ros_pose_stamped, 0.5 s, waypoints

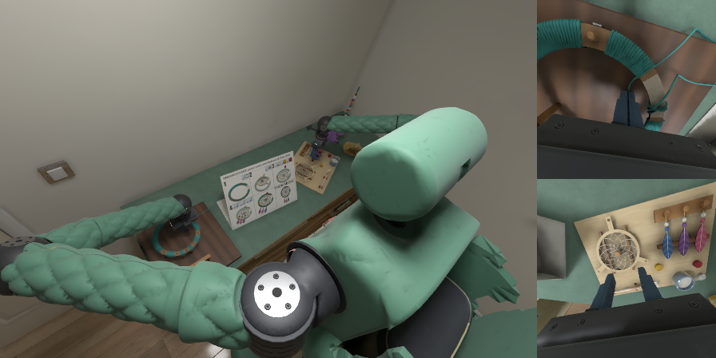R 621 -611 169, 0 1 -100, 40 -92 -1, 41. L 624 210 52, 0 0 -100, 4 -100 0, 1. Base. Camera 62 371 1130, 42 -49 -76, -61 -78 16
right_pose: {position: {x: 0.6212, y: -0.6111, z: 0.1690}, orientation: {x: -0.979, y: -0.204, z: 0.001, w: 0.003}}
right_gripper: {position: 0.0405}
left_pose: {position: {x: 0.6237, y: 0.2100, z: 0.0524}, orientation: {x: -1.000, y: -0.020, z: 0.000, w: 0.001}}
left_gripper: {position: 0.0006}
base: {forward: 0.0000, left: 0.0000, turn_left: 0.000}

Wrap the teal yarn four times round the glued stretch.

right_pose: {position: {x: 0.6200, y: -0.6108, z: 0.1701}, orientation: {x: -0.979, y: -0.204, z: 0.001, w: 0.003}}
left_pose: {position: {x: 0.6453, y: 0.1942, z: 0.1519}, orientation: {x: -0.998, y: 0.040, z: 0.022, w: 0.042}}
left_gripper: {position: 0.0013}
base: {forward: 0.0001, left: -0.0001, turn_left: -0.001}
